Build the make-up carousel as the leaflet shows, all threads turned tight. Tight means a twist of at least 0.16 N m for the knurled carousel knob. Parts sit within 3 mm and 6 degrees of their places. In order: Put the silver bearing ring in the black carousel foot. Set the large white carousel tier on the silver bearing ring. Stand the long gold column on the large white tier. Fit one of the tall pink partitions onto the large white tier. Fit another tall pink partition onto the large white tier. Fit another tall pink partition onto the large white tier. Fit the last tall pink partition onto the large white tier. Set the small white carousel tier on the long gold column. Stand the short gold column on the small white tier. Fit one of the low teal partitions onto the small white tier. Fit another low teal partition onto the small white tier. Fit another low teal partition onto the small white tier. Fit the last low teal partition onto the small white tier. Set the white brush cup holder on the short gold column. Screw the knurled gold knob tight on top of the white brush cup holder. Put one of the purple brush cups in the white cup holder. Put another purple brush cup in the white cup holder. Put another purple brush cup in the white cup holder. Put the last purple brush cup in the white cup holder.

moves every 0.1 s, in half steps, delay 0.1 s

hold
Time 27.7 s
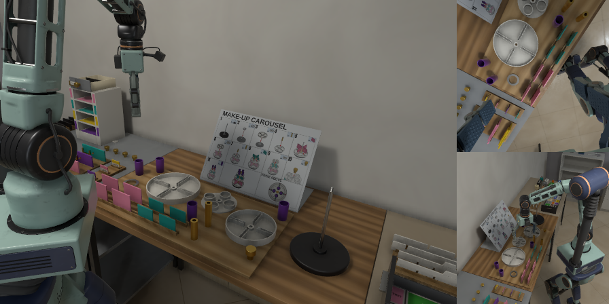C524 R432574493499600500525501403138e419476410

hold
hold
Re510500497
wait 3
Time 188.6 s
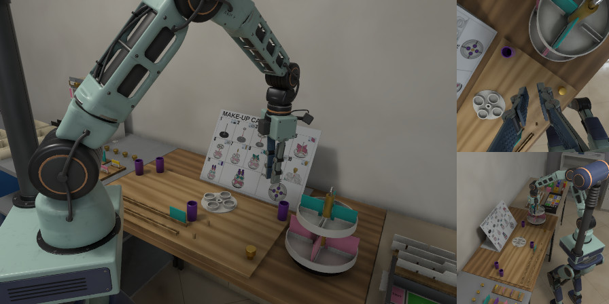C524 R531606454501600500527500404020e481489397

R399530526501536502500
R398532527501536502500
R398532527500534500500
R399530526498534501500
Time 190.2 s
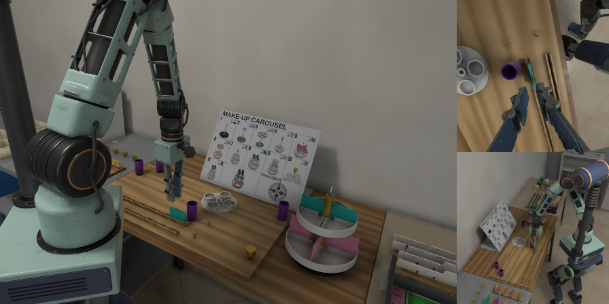C524 R464631464500600500449500414020e458487418

hold
R500520500
R497546499
R497558499500502500500
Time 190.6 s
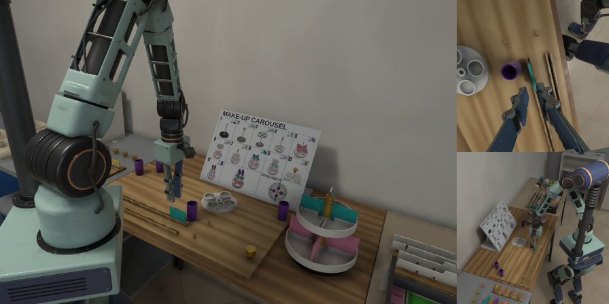C524 R464634464500600500449500414020e459489422

R497552499
R500534500
hold
hold
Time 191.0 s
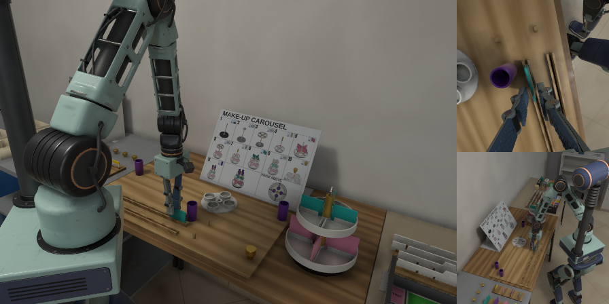C524 R464644464500600500448500415020e460494428

R499498498
R499500498500498500480
R500500500
R500500500500500500500
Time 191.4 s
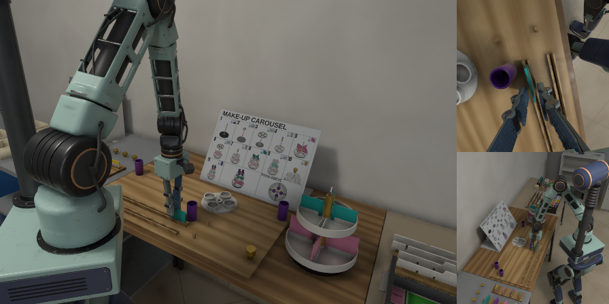C524 R464643464500600500449500414018e460494428

hold
hold
hold
hold
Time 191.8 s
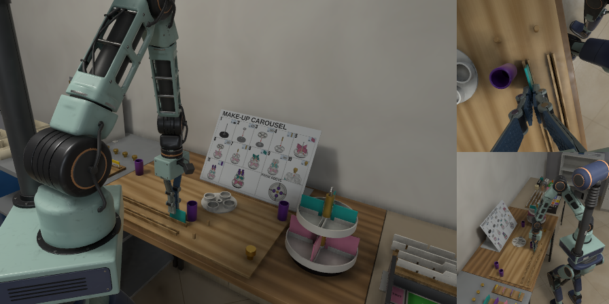C524 R464643464500600500448500414003e460494428

R500480500
R501454502
R502426499500492500500
R504410498500478500500
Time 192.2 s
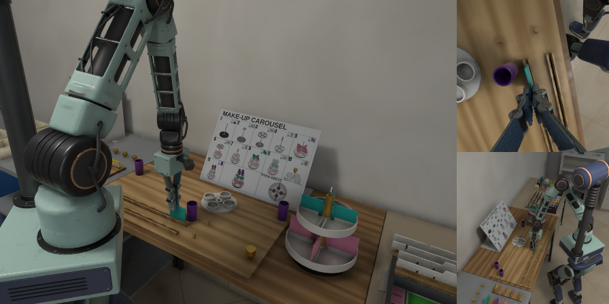C524 R464637464500600500449500414003e458488420

R519412489500468500500
R537428476498466501500
R559448461498464501500
R575468448498462501500
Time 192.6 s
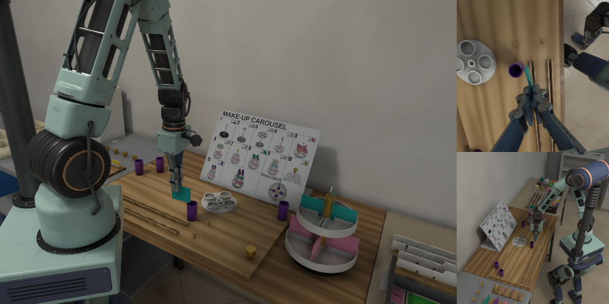C524 R470619461500600500470501405003e456481405

R584480440498464501500e521492452
R587484441500464500500
R589484440500462500500
R587482441499464498500
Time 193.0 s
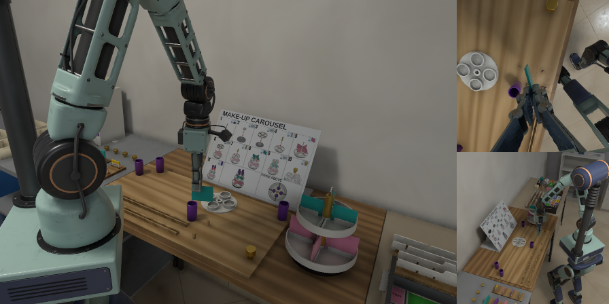C524 R488614448500600501498501400003e461479395

R589482440499464498500
R588482438499462498500
R586482439499462498500
R587482441499464498500
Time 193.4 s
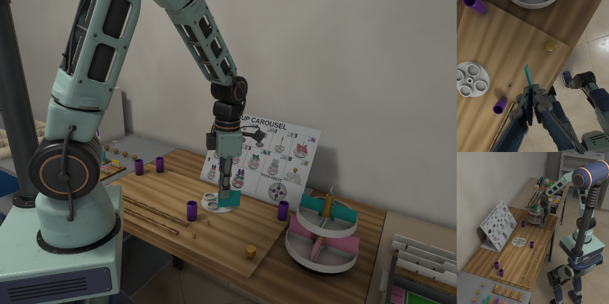C524 R508610435500600501525501403003e465479388

R590482442499464498500
R588484442497464499500
R586486448499464498500
R590488457500464500500
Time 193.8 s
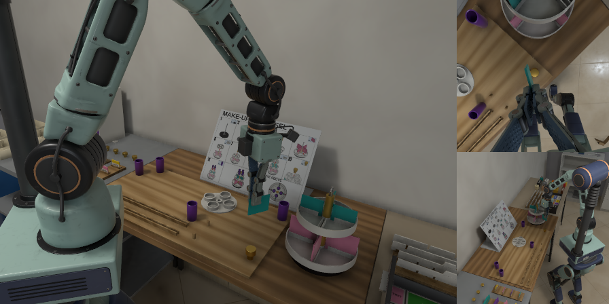C524 R527606422500600501551501414003e472482382

R594492468500462500500
R597496480499462498500
R597500494499464498500e566544484
R597504504499466498500
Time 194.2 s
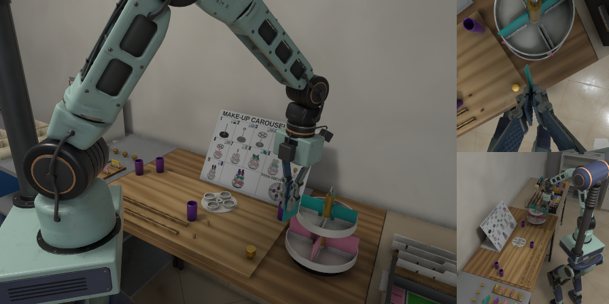C524 R548605416499600501573502431003e486490378

R584506509499470498500
R561506511501478497500
R533502509501488497500
R512500506
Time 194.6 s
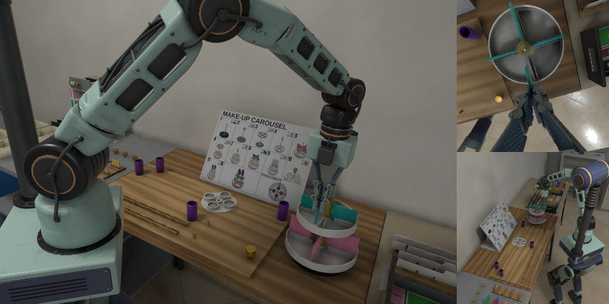C524 R564606418499600501585501447003e496499378

hold
R500500500
hold
hold
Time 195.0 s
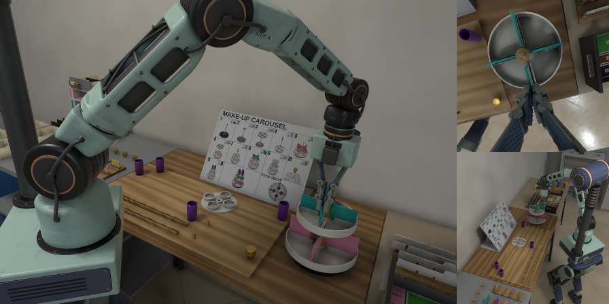C524 R565606419500600501585501448003e496499378

R506506508500498500500
R511512515
R511520513
R504522505
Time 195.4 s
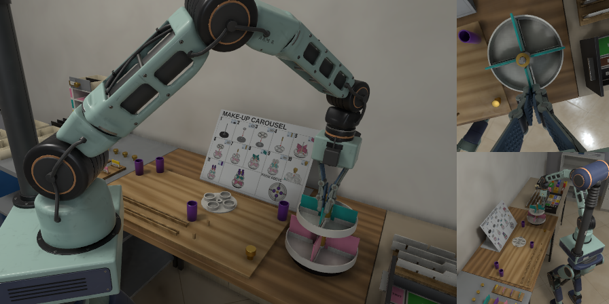C524 R567608421499600501586501448003e498501380

R499518498
R496514497
R499518498
R500520500
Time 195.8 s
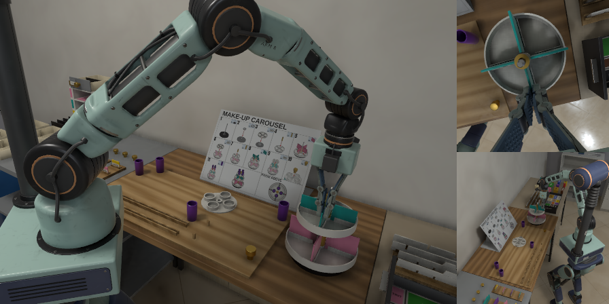C524 R567612420500600501586501448003e499502380

R501514502
hold
R500504500
hold
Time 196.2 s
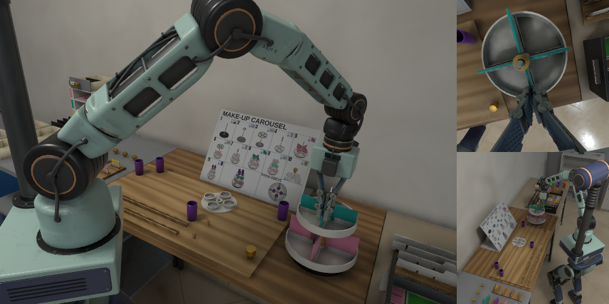C524 R567614420500600502586501448003e500503380

hold
hold
hold
hold
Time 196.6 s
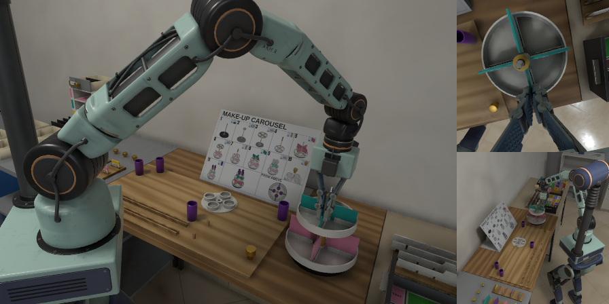C524 R567614420500600502586501448003e500503380

hold
R500502500
R500500500
hold
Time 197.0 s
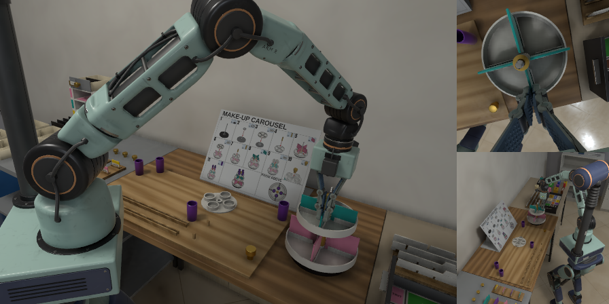C524 R567614420500600502586501448003e500503380

hold
hold
hold
hold
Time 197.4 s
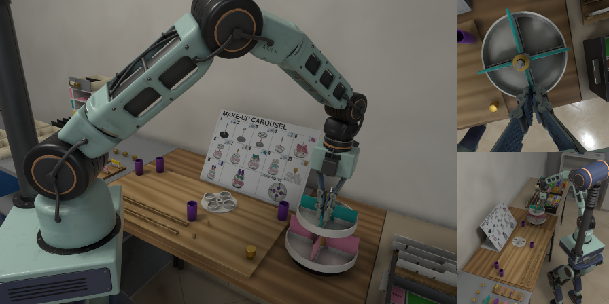C524 R567614420500600501586501448003e500503380

hold
hold
hold
hold
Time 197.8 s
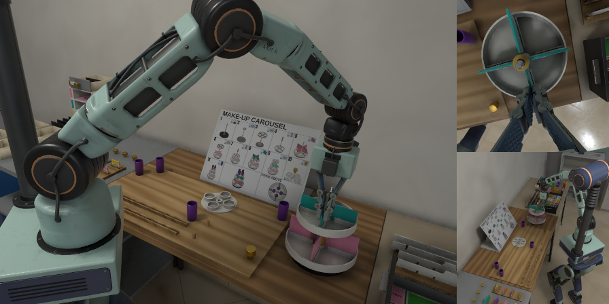C524 R567614420500600501586501448003e500503380

R500500500500500500540
R500500500500500500540
R500500500500500500540
R500500500500500500540
R500500500500500500537
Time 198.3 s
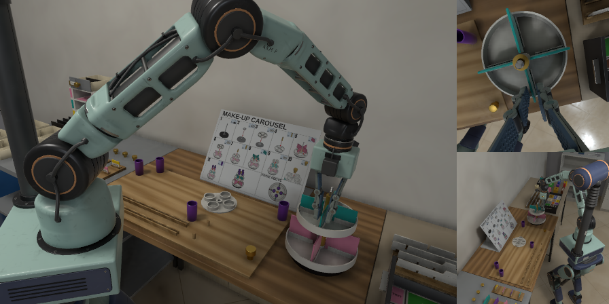C524 R567614420500600501586501448030e500503380

hold
hold
hold
R500490500
